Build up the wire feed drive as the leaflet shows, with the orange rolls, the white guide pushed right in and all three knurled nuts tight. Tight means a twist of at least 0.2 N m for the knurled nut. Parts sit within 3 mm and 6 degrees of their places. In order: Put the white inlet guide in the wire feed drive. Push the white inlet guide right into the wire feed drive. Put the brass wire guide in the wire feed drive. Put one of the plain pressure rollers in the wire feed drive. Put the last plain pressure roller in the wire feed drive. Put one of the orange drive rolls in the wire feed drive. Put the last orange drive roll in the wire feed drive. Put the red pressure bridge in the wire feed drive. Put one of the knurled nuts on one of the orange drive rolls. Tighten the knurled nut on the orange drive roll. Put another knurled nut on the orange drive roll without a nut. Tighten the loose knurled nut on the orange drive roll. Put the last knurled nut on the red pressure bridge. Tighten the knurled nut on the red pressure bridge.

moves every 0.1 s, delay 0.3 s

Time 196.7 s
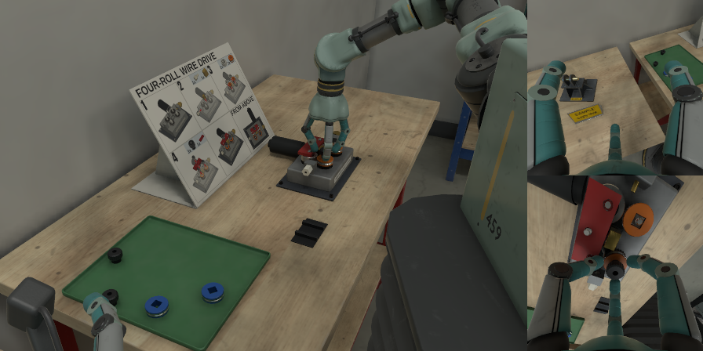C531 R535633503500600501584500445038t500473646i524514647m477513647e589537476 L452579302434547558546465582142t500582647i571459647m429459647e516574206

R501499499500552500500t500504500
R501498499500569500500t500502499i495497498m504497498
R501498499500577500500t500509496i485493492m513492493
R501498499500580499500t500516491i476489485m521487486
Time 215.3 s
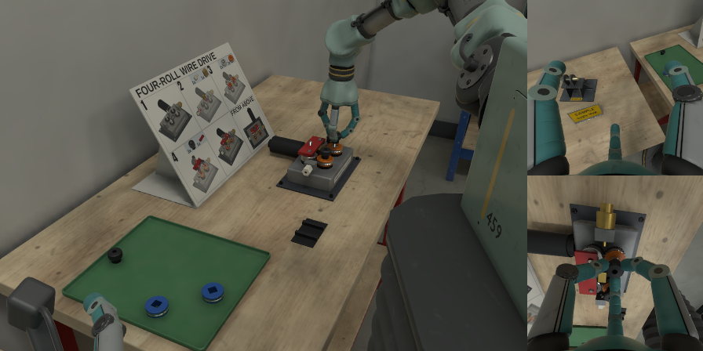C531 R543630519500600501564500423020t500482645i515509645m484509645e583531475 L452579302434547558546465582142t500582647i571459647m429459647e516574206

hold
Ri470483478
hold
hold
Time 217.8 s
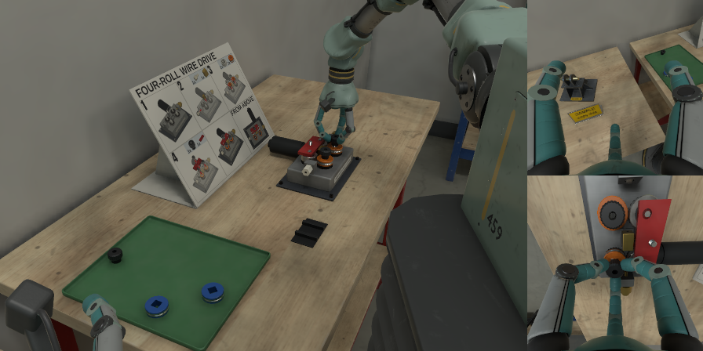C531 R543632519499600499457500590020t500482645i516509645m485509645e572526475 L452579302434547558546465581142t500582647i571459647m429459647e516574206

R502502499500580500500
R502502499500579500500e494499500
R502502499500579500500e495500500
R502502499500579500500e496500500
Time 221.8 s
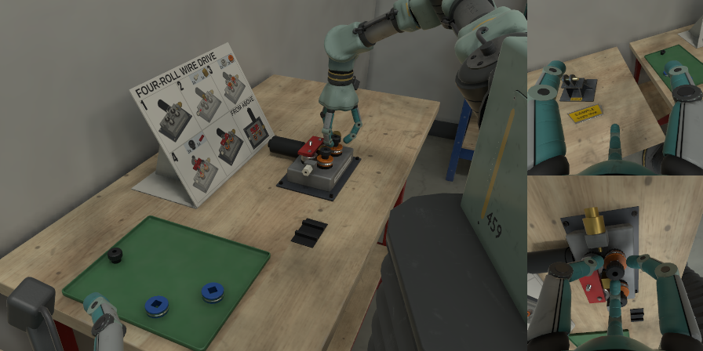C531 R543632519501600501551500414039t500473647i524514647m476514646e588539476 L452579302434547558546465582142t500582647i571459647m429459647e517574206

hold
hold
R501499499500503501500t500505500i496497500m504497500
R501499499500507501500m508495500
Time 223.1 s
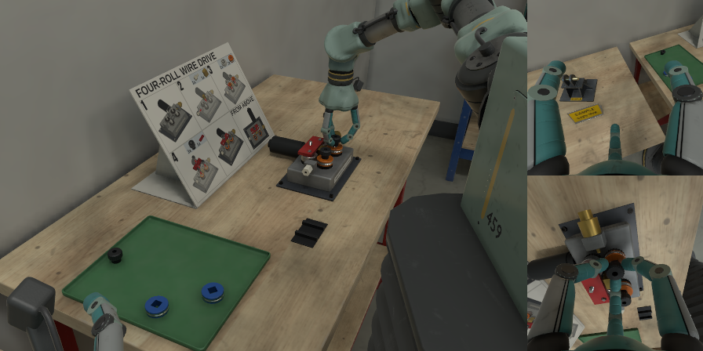C531 R543633519501600500524500403022t500481645i516509646m484510646e587539476 L452579302434547558546465582142t500582647i571459647m429459647e517574206

R502497499500583500500t500522488i472485480m527482480
R501497499500583500500t500521488
R501497499500582500500
R501498499500582500500
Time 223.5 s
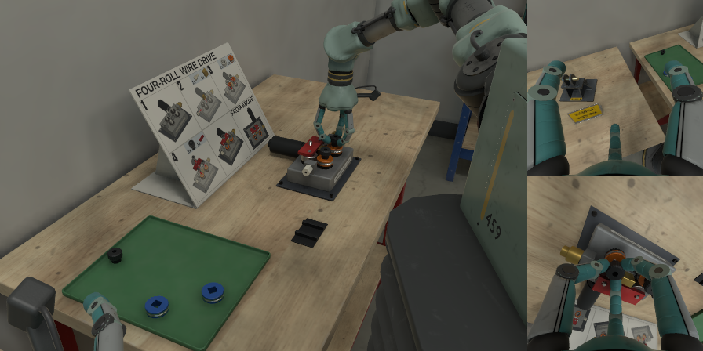C531 R543633519501600500443500418020t500482645i516509645m485510645e586538476 L452579302434547558546465582142t500582647i571459647m429459647e516574206

R501498499500582500500t500521489i472486481m526482481
R501498499500583500500
R502498499500583500500
R501498499500583500500
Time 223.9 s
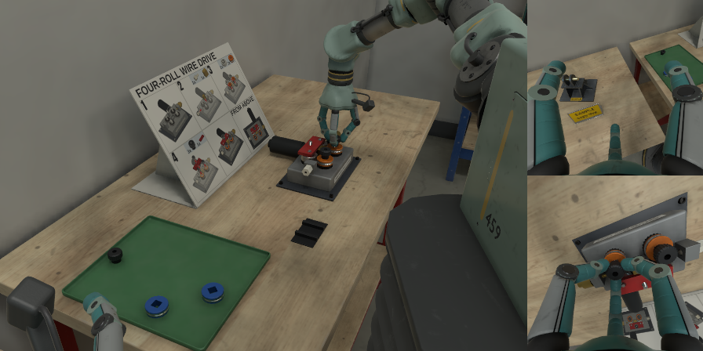C531 R543633519501600499401500489020t500482645i516509645m485510645e584536476 L452579302434547558546465582142t500582647i571459647m429459647e516574206

R502498499500583500500
R502498499500583500500
R501498499500582500500t500520489i473486482m525483482
R501498499500582500500
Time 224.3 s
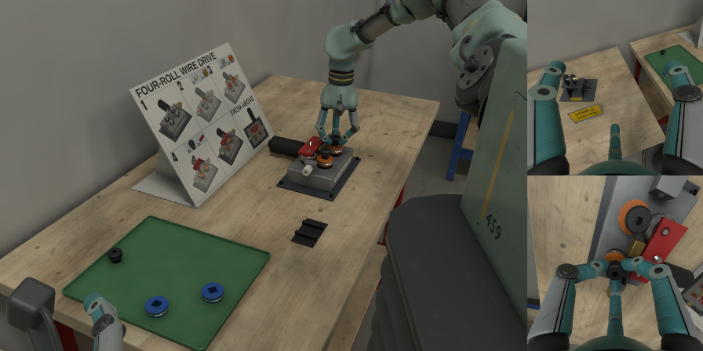C531 R543633519500600499427501569020t500482645i516509645m485510645e582533476 L452579302434547558546465582142t500582647i571459647m429459647e516574206

R501498499500582500500
R501498499500583500500
R502497499500583500500
R502497499500583500500
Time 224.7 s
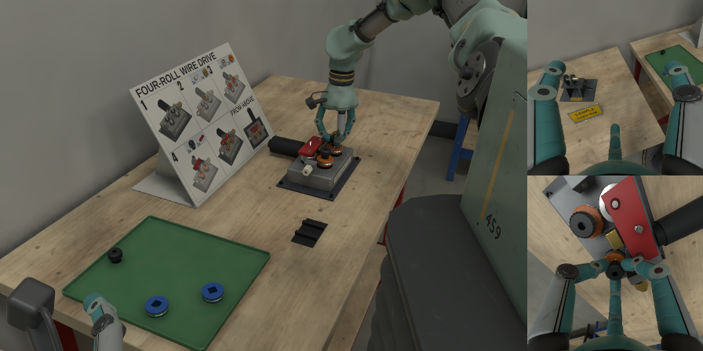C531 R543633519499600499505501600020t500482645i516509645m485509645e579531476 L452579302434547558546465582142t500582647i571459647m429459647e516574206

R501498499501582500500
R501498499501582500500
R501498499501578500500t500516492i480490488m520487487
R501498499500559500500t500505498i493496497m507495497
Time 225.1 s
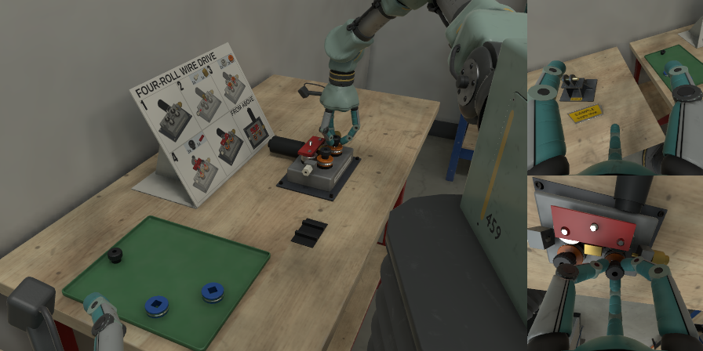C531 R543633519499600500579501561020t500482645i516509645m484509645e575527475 L452579302434547558546465582142t500582647i571459647m429459647e516574206

R501498499500536500500t500499500i501500500m499500500e496500500
Rt500498500i502501500m499501500
R501498499500502500500t500497500i503502500m498501500
R502498499500478500500t500496500i503502500m497501500
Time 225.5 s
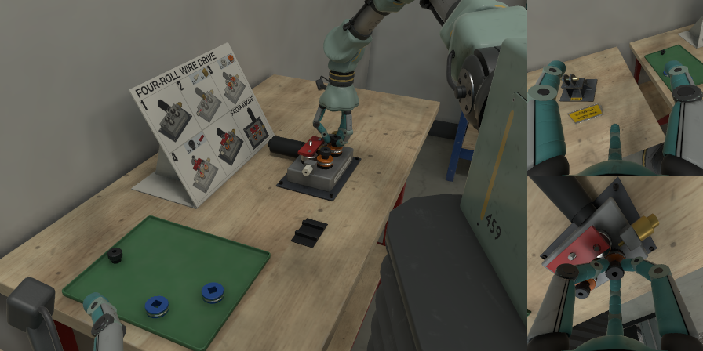C531 R543633519500600501599500485021t500481645i516509646m484509646e569524474 L452579302434547558546465582142t500582647i571459647m429459647e516574206

R502498499500453500500t500494500i505503500m494502500
R501498499500432500500m495503500
R501499499500422500500t500497501i503502501
R501499499500418500500i502502501
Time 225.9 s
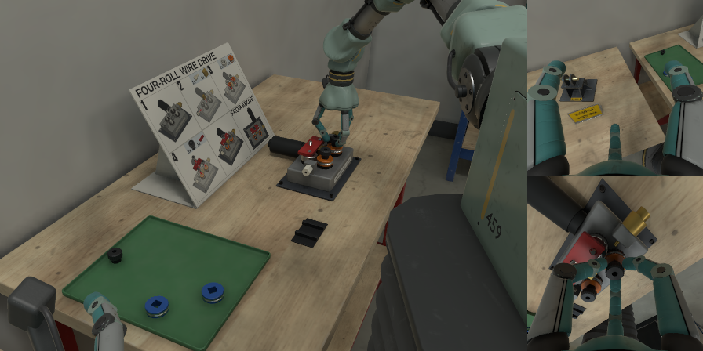C531 R543633519500600501597500476028t500478646i519510646m481511646e570525475 L453579302434547558546465582142t500582647i571459647m429459647e516574206

R501499499500417500500
R501498499500416501500
R501498499500416501500
R501498499500416500500
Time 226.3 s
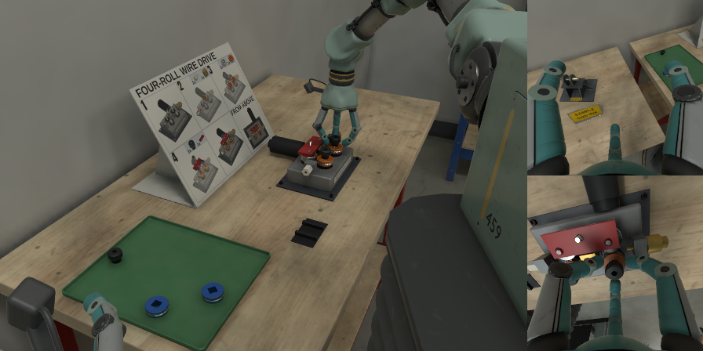C531 R543633519499600501588500547038t500473646i523513647m477514646e576528475 L452579302434547558546465581142t500582647i571459647m429459647e516574206

R501499499500416500500
R501498499500416500500
R501498499500416500500
R501498499500416500500
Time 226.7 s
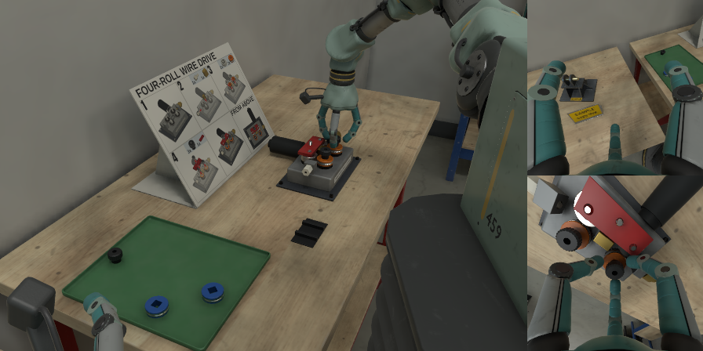C531 R543633519499600500520501598039t500473647i523514647m476514646e580531476 L452579302434547558546465581142t500582647i571459647m429459647e516574206

R501499499500416500500
R501499499500416500500
R500499499500416500500
R500498499500416500500
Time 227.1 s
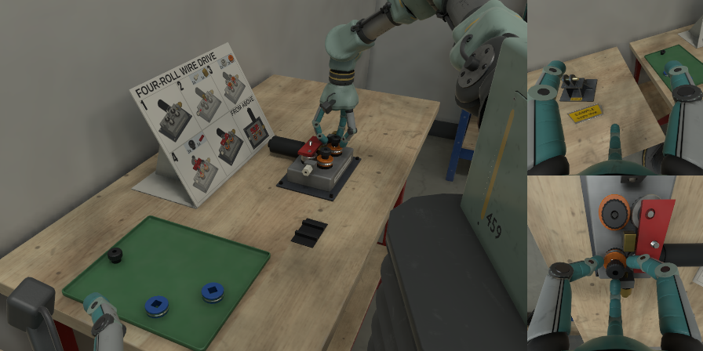C531 R543633519500600499438501578039t500473647i523514647m476514646e583534476 L452579302434547558546465582142t500582647i571459647m429459647e516574206

R501498499500416500500
R501498499500416500500
R501498498500416500500
R501498498500416500500
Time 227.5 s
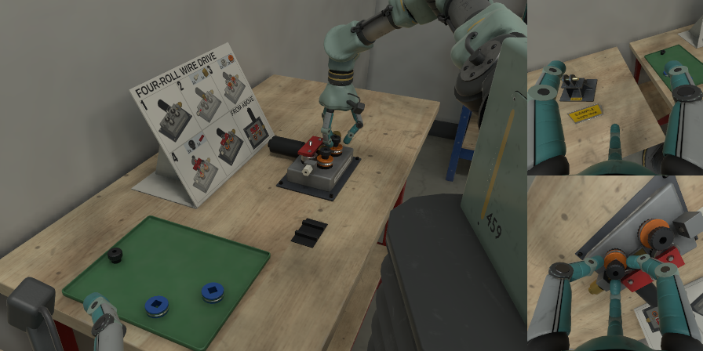C531 R543633519501600499400501502039t500473647i523514647m476514646e585537476 L452579302434547558546465582142t500582647i571459647m429459647e516574206

R501498499500416500500
R501498499500416500500
R501498499500416501500
R501499499500416501500
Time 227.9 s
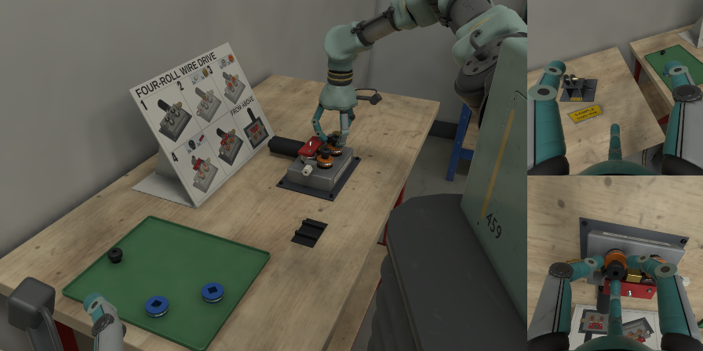C531 R543633519502600500434501424039t500473647i523514647m476514646e586538476 L452579302434547558546465582142t500582647i571459647m429459647e516574206

R502498499500420500500
R501498499500440500500
R501498499500464500500
hold
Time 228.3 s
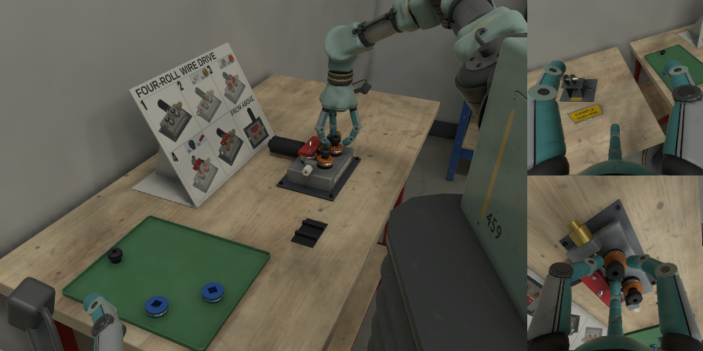C531 R543633519501600500516500401039t500473647i523514647m476514646e588539476 L452579302434547558546465582142t500582647i571459647m429459647e516574206

R501499499
hold
hold
R501498499500503500500t500504500i496498500m503498500
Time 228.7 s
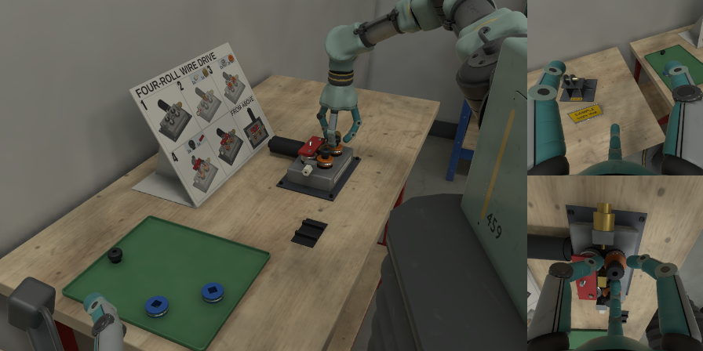C531 R543633519501600501563500422039t500473647i523514647m476514646e589540476 L452579302434547558546465582142t500582647i571459647m429459647e516574206

R501498499500507500500t500505500i495497500m508495500
R501498499500510500500t500505500m503498500
R501498499500514500500t500505500i495497500m504498500
R501498499501532500500t500502499i497498499m502498499
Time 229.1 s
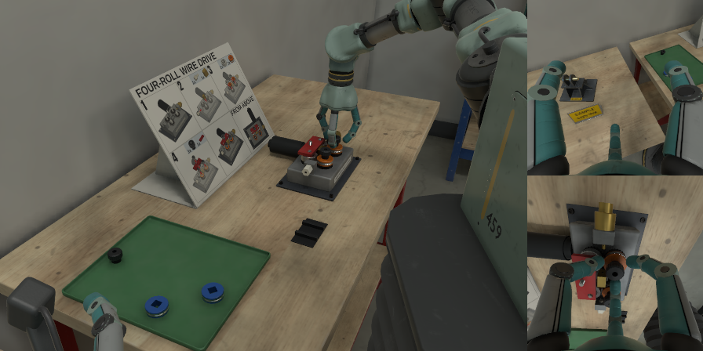C531 R543633519501600501563500422036t500475647i522513647m477513646e589540476 L452579302434547558546465582142t500582647i571459647m429459647e516574206

R501498499501552500500t500511495i486492493m514491493e496499501
R501499499500569500500t500518491i477487486m523486486
R501499499500577500500t500515493i480489489m520488489
R501498499500580500500t500517492i478488486m522486486
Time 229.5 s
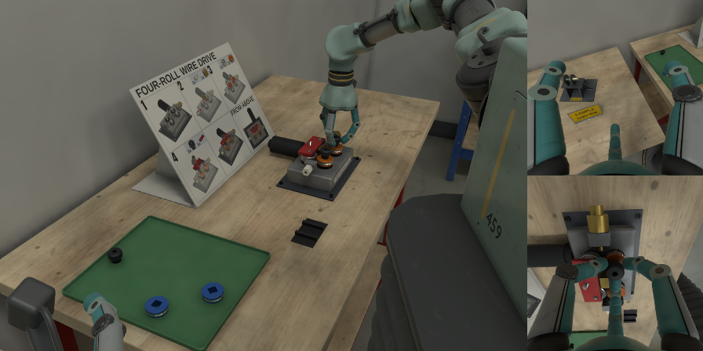C531 R543633519501600501546500411026t500479646i518510647m482511646e588540476 L452579302434547558546465582142t500582647i571459647m429459647e516574206

R501498499500582500500t500519490i475487484m524484484
R501498499500582500500t500521489i472486481m526483482
R501498499500582500500t500522487i470486479m527481480
R501498499500582500500t500522488i471486480m526482481
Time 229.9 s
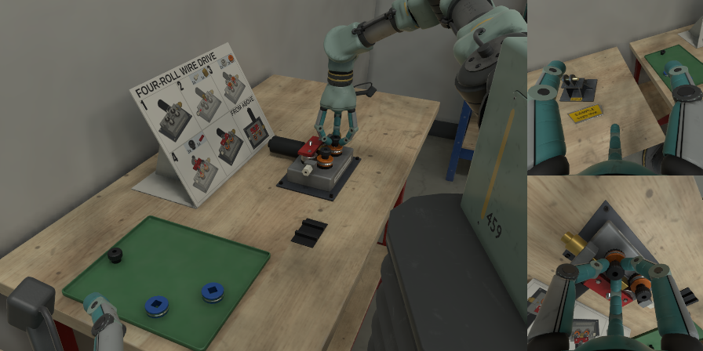C531 R543633519501600500470500405021t500482645i516508646m485511645e587539476 L452579302434547558546465582142t500582647i571459647m429459647e516574206

R501498499500582500500t500521488e496497500
R501498499500583500500t500520489i472487481m525482482
R501498500500583500500
R501498500500582500500
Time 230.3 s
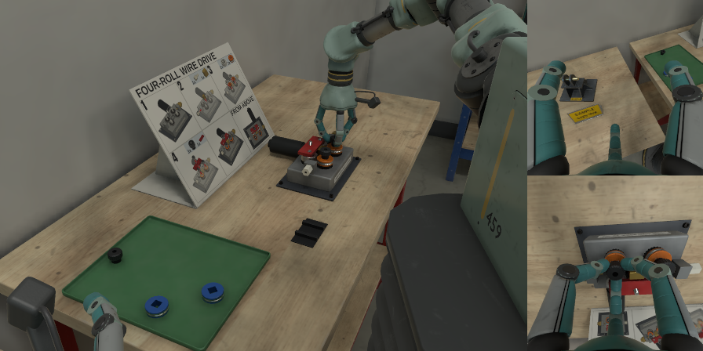C531 R543633519501600499408500460020t500482645i516508646m485511645e585537476 L452579302434547558546465582142t500582647i571459647m429459647e516574206

R501498500500582500500
R501498499500582500500
R501498499500582500500
R501498499500582500500
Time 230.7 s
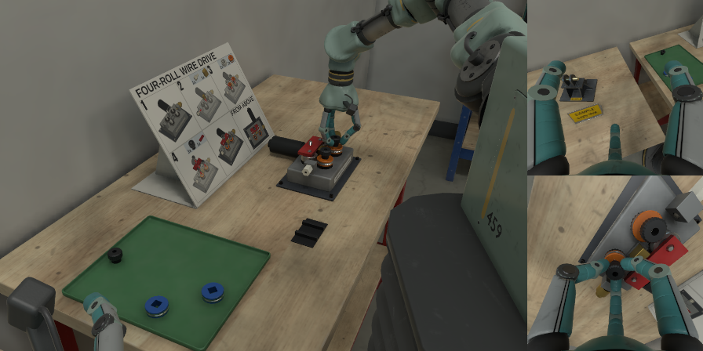C531 R543633519500600498410501543020t500482645i516508646m485511645e584536476 L452579302434547558546465582142t500582647i571459647m429459647e517574206

R502498499500582500500
R502498499500583500500
R502498499500583500500
R502498499500582500500i471488481m524481482
